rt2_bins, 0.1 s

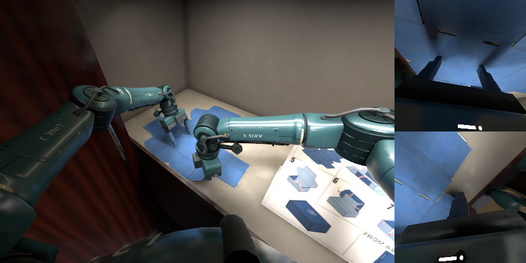R 396 36 38, -3 -6 -100, -90 -43 5, 0. L 581 181 18, -20 -38 -90, 89 -47 0, 85. Base. Head 12 42. Camera 106 15 506, 73 15 -67, 20 -98 0

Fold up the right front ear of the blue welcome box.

0 131 134 132 134 125 116 255 128 128 128 128 128 128 58 128 128 128 128 128
